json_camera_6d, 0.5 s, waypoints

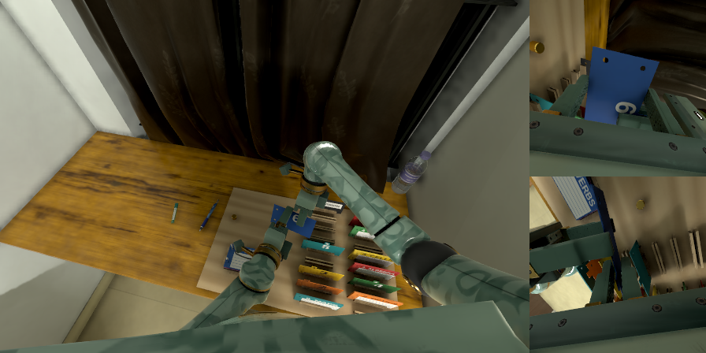R 105 123 668, -13 79 60, 40 -51 76, 11. L 62 129 685, 41 -51 76, 14 -79 -60, 75. Base. Camera 1540, 0 -60 -80
{"right": {"position": [0.105, 0.123, 0.668], "rotation": [-0.908, -0.337, 0.251, 0.399, -0.509, 0.763], "gripper": 0.011}, "left": {"position": [0.062, 0.129, 0.685], "rotation": [-0.904, -0.347, 0.250, 0.136, -0.787, -0.602], "gripper": 0.075}, "base": [0.000, 0.000, 0.000]}

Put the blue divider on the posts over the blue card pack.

{"right": {"position": [0.110, 0.117, 0.661], "rotation": [-0.908, -0.337, 0.251, 0.399, -0.509, 0.763], "gripper": 0.020}, "left": {"position": [0.058, 0.131, 0.686], "rotation": [-0.906, -0.343, 0.250, 0.146, -0.804, -0.576], "gripper": 0.072}, "base": [0.000, 0.000, 0.000]}
